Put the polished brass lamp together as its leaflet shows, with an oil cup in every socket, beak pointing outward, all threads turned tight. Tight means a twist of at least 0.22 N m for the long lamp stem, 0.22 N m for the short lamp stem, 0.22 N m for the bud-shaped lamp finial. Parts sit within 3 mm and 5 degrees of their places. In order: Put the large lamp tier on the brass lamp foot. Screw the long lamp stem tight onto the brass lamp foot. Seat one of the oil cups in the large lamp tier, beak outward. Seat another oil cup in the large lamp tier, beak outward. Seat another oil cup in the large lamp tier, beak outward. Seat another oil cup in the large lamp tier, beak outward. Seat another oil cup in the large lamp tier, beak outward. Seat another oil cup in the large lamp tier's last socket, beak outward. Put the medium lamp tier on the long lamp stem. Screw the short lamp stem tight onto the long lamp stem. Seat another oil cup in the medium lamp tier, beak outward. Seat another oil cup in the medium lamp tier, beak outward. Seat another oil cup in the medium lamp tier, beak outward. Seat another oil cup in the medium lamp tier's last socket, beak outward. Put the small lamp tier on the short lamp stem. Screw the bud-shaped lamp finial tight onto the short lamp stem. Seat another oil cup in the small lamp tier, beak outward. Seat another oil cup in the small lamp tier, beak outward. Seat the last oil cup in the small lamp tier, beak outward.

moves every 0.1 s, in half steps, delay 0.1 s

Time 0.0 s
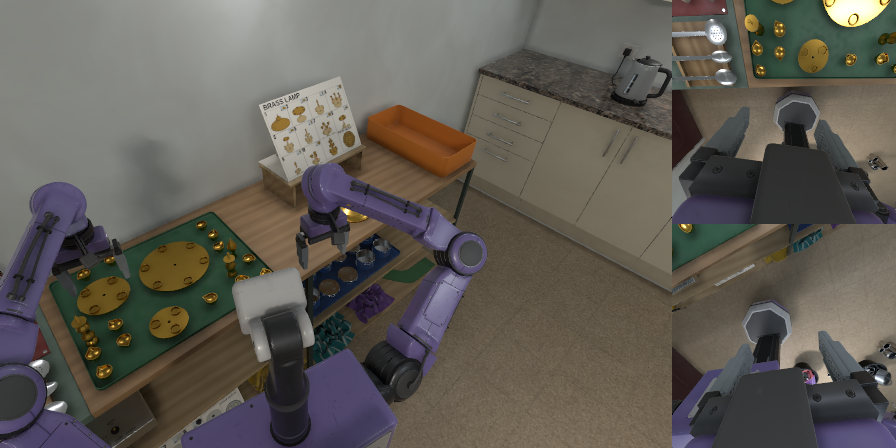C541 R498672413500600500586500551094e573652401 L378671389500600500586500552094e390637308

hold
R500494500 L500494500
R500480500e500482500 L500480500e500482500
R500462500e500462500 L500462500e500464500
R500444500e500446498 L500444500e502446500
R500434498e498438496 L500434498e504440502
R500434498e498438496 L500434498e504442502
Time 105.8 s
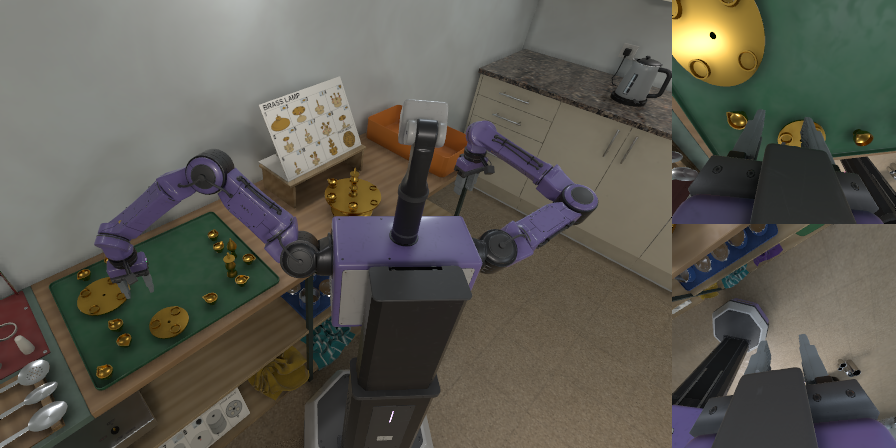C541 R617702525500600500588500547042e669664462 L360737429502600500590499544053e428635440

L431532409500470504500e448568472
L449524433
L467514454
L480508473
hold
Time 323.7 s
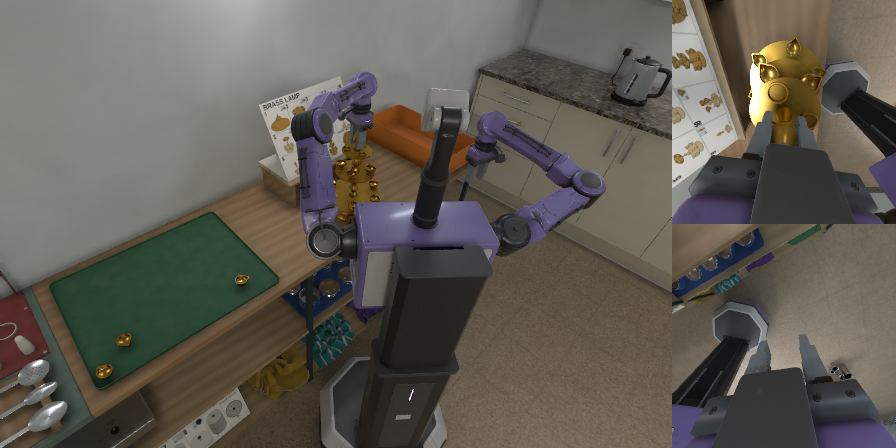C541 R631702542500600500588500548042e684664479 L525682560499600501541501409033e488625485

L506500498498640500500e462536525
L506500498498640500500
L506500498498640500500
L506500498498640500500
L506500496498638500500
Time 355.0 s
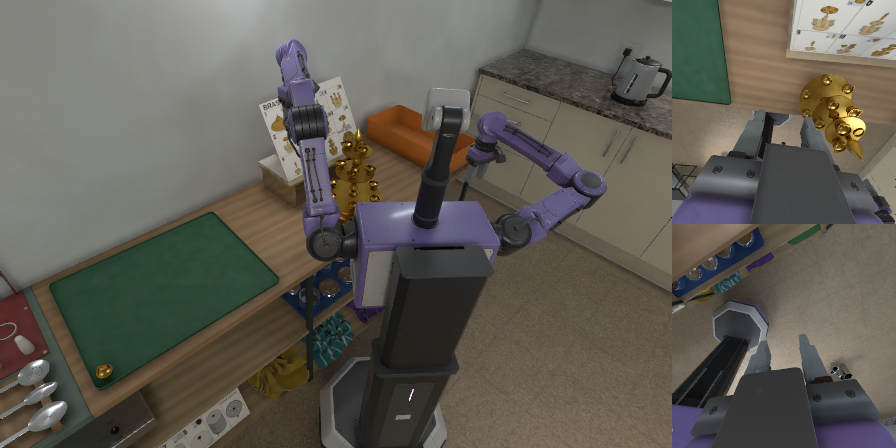C541 R631702542500600499588500548042e684663479 L466659547505600495576499565053e483615468

L338532451509482509500
L342534445507484510500
L343536441507484510500
L347540435507484510500
L350542426507484510500
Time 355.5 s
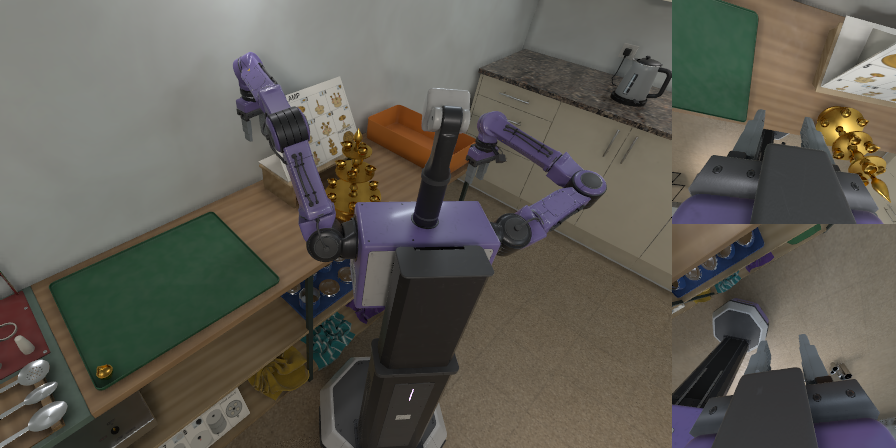C541 R631702542500600499588500548042e684663479 L434665536500600501568500574053e471615460

L356544418507484510500e463506462
L361546412507484508500e484502479
L367548405507484508500e504498496
L373550399505486508500e511498511
L378552392505486510500e511500519
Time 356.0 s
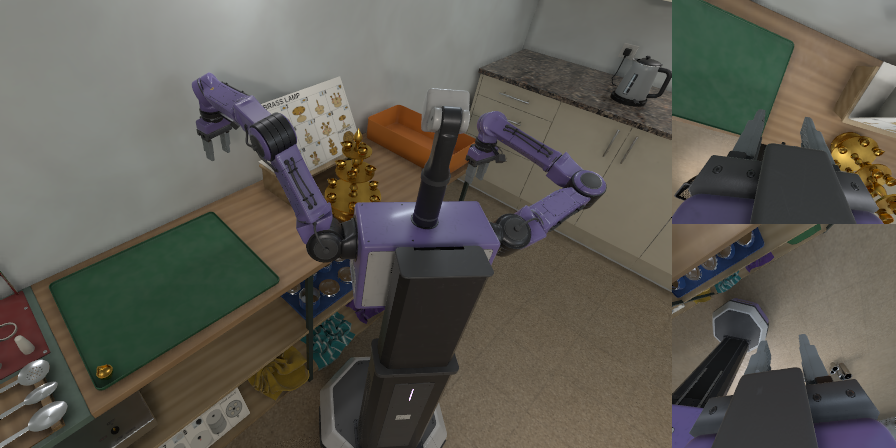C541 R631702542500600500588500548042e684664479 L406675519495600505559499581053e467616456

L384552384505488510500e508506528
L391554377505488510500e502512532
L399554373503488508500e495518536
L406556368503490508500e480520523
L412556366503490508500e469522514
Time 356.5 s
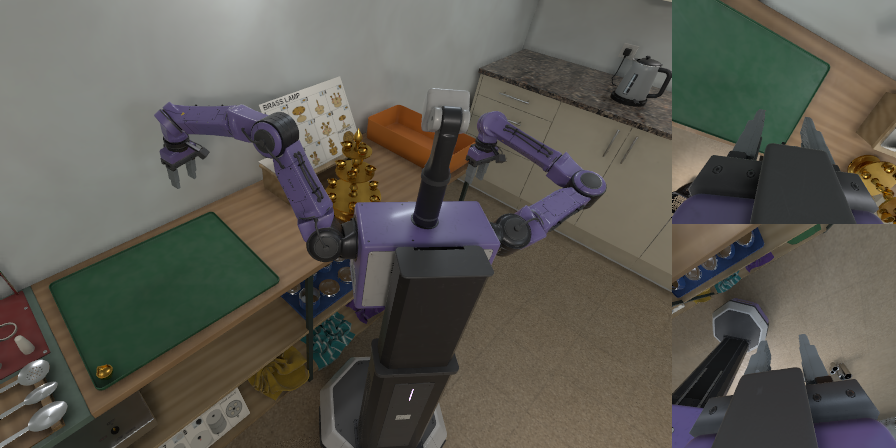C541 R631702542500600500588500548042e684664479 L384686496490599507552499585053e466618462

L420558359503492508500e462522495
L428560357502492506500e455526493
L436562354500492506500e453528487
L441562352e449530486
L449564351500494504500e446532478
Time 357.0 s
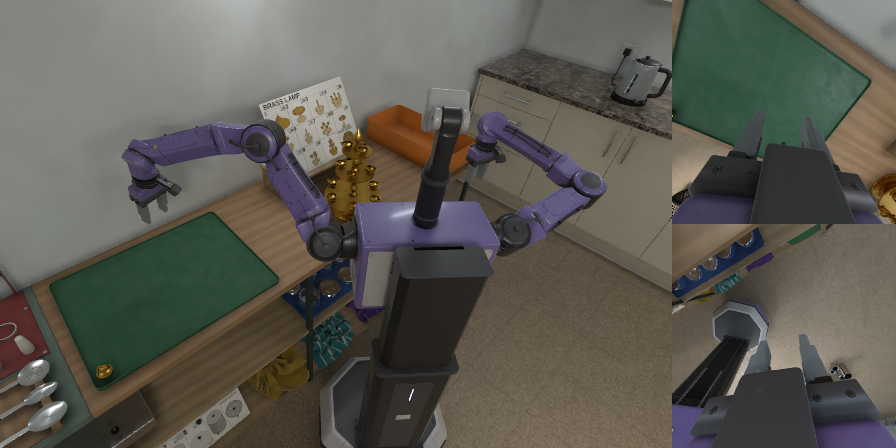C541 R631702542500600500588500548042e684664479 L370697471487599508548499588053e459622460

L453564349500494504500e444536472
L461564346500494504500e444542472
L465564344500496504500e442550474
L471562344500496504500e440554468
L475564343e439562464
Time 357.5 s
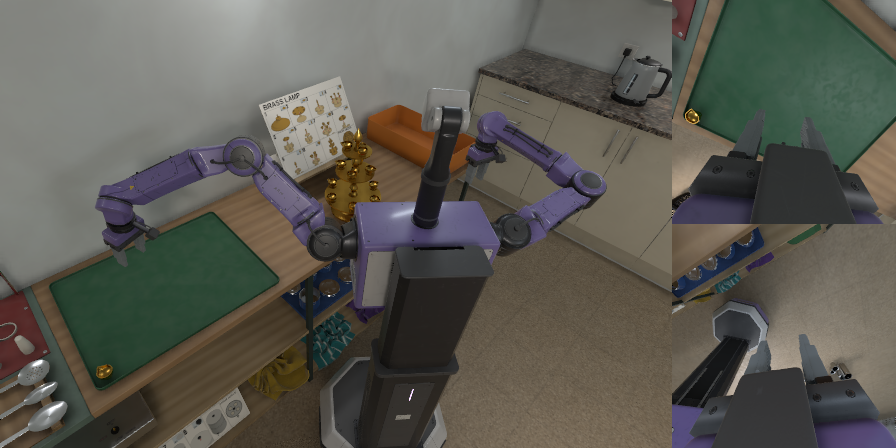C541 R631702542500600500588500548042e684664479 L361711437484598509545499590053e445632454

L479564343500496504500e439570460
L483564343e439580456
L487564343e440588450
L491566344500498502500e444602446
L495570348e450612439
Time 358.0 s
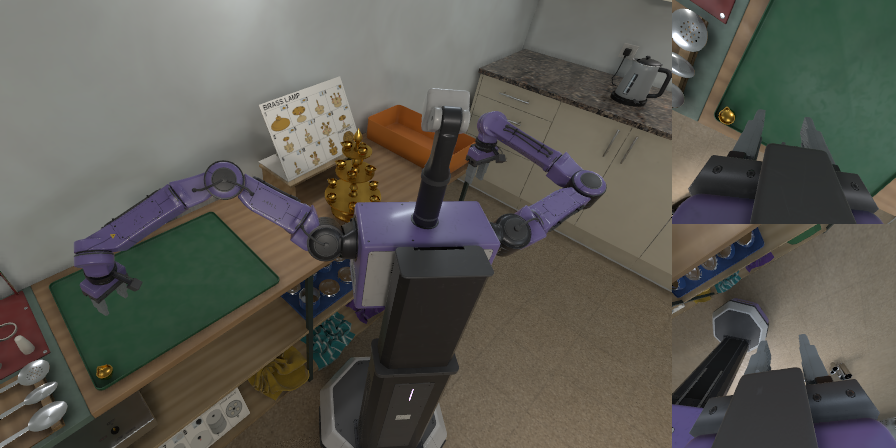C541 R631702542500600499588500548042e684664479 L357724406483598509543499590053e433648444

L498572358500498504500e455620435
L500570380e470610438
L499566408e480594443
L500554442e491566463
L500542468e496544478
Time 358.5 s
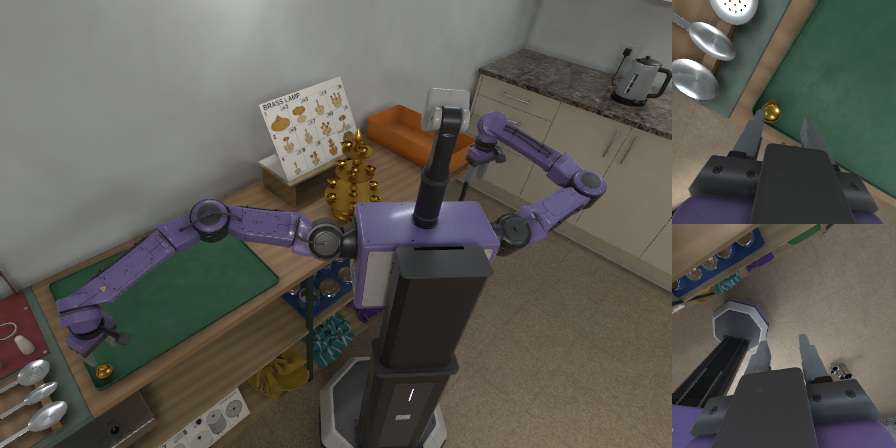C541 R631702542500600500588500548042e684664479 L357736382482598509542499591053e427666434

L499526486
hold
hold
hold
hold
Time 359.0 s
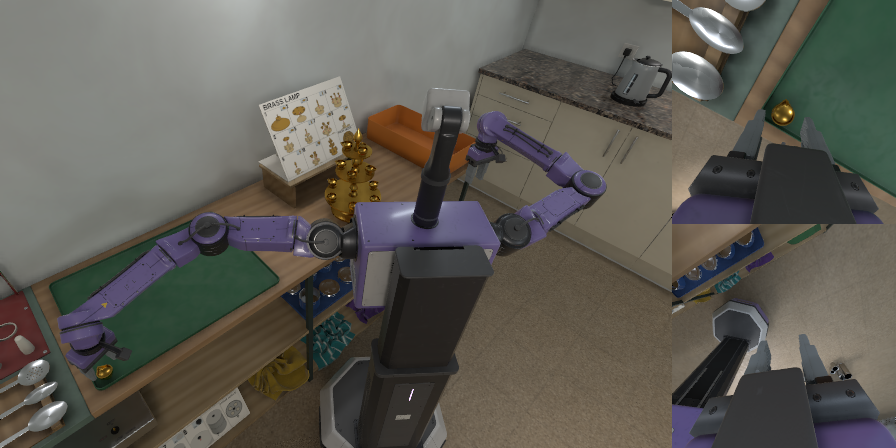C541 R631702542500600500588500548042e684664479 L357742378482598509542500591053e426672431

L496512504498494500500
L492526507498490500500
L490540507
L492546505500494500500
L496542502
L498532500
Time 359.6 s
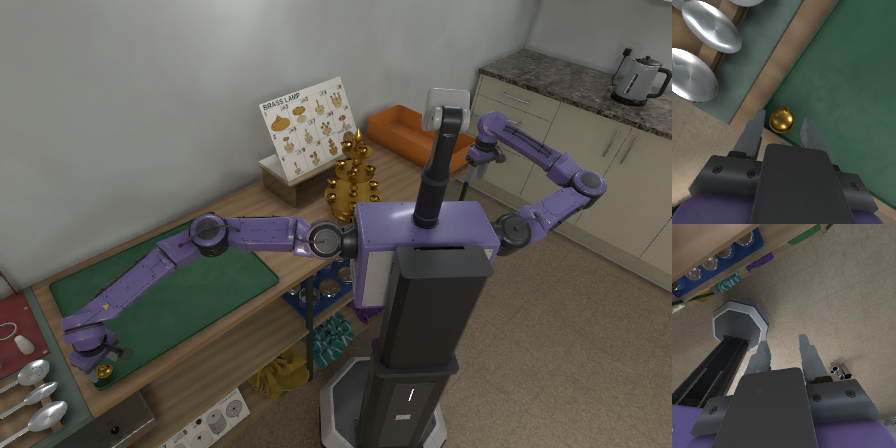C541 R631702542500600499588500548042e684664479 L356747379481598507538500592053e426674430

L498518502
L500510502500500500460
L502506500500500500460
L502504500500500500462
hold
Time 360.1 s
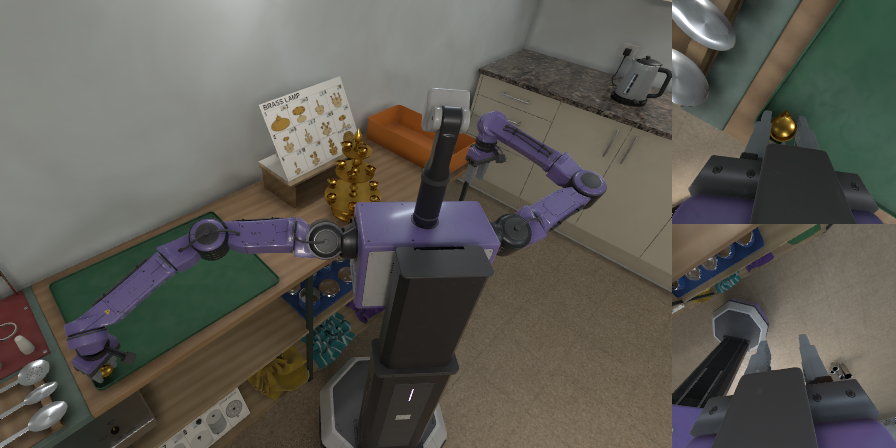C541 R631702542500600499588500548042e684664479 L356751379481598507537500593035e426675429

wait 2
L500490504
L501478514
L503468540500504500500
L507464572500508500500
L514462611500514500500
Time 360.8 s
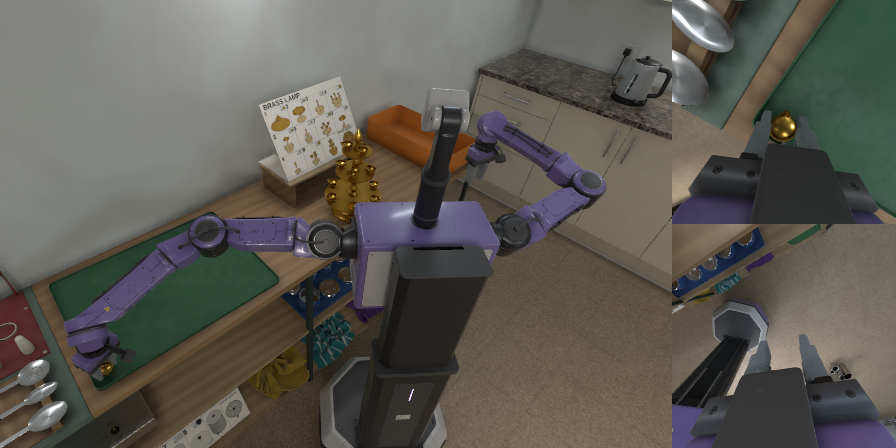C541 R631702541500600500588500548042e684664479 L356748382481598508538500592036e426670434

L520458641500522500500
L523456659500526498500
L528454666500530498500
L532452666502532498500e549428599
L536450666502534498500
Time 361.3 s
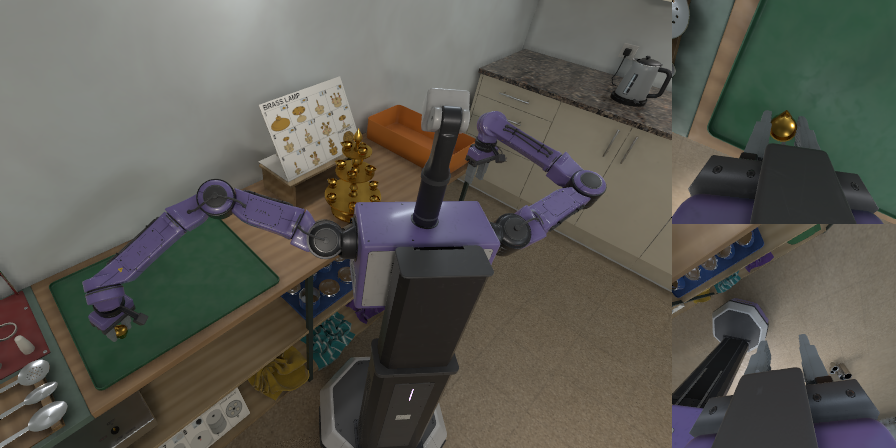C541 R631702542500600500588500548042e684663479 L359740410482598510551501586036e433652453

L542448663502536498500
L544446663502536498500
L549444661500536498500e574448581
L551444659500536500500e578454577
L557444656500538500500e581460570
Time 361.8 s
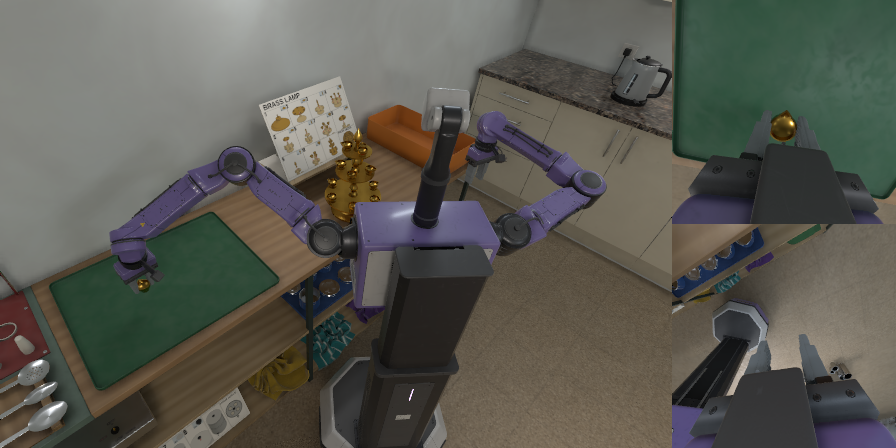C541 R631702542500600500588500548042e684663479 L366731440485598514569500573036e443643467

L561442654502540500500e584460560
L567440652502540498500e586462554
L571438649502540498500e587464546
L575438647500538498500e589466540
L580438645500538498500e591470534
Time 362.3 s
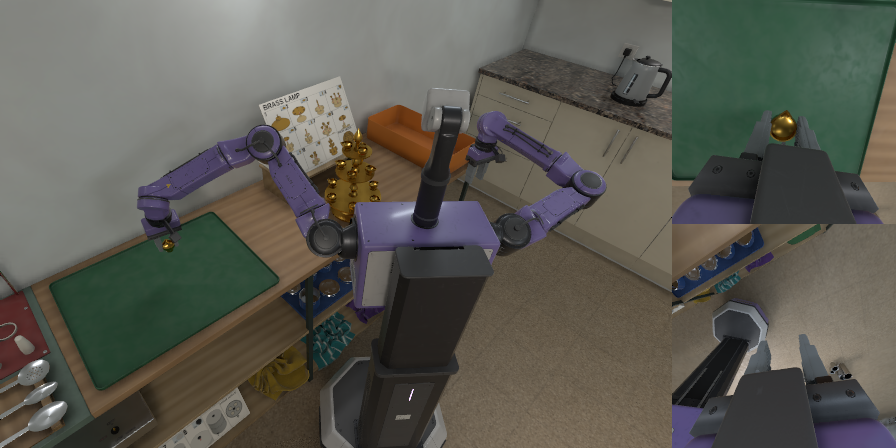C541 R631702542500600500588500548042e684663479 L378720470489598518585500552036e460635480

L584436640500538500500e592472528
L590436636502538500500e592474522
L596436632502538500500e591474514
L599434629502538498500e589476510
L605432625500538498500e586480504
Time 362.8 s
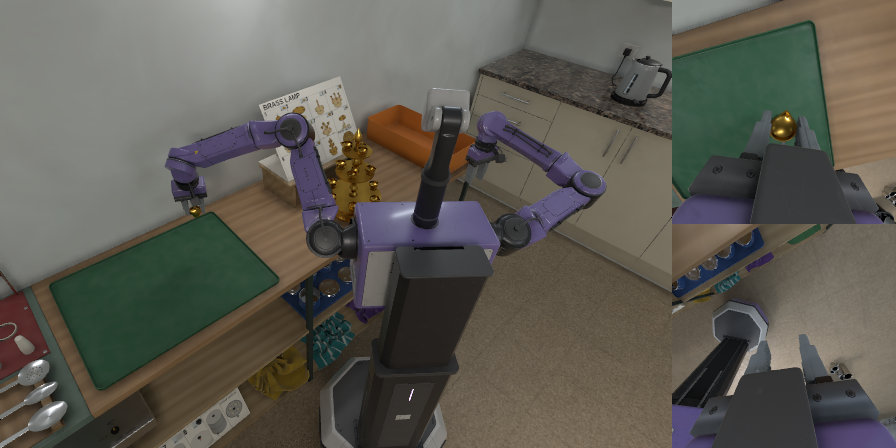C541 R631702542500600499588500548042e684664479 L397707501494598520597501526036e482628486

L609432621500536498500e584482500
L614432614500534500500e582484494
L618432610502534500500e580484490
L622430606502532500500e575486487
L625430601502532498500e571488485
